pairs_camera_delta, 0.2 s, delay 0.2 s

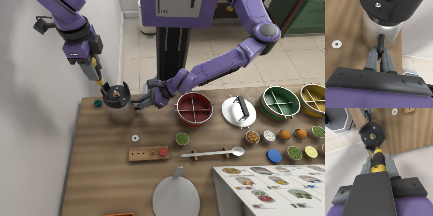R -199 -109 509, -1 50 86, -3 86 -50, 33. L -87 -19 716, -77 35 53, -6 -87 50, 14. Base. Camera 674, 1 -50 -87

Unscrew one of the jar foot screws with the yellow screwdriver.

R: position x=-1 y=+0 z=+0 rotation rx=+0.4 ry=-26.3 rz=-46.5 grip=-33 | L: position x=+0 y=+0 z=+0 rotation rx=-0.1 ry=+0.1 rz=+0.0 grip=-14 | base forward=+0 left=+0 turn_left=+0.0
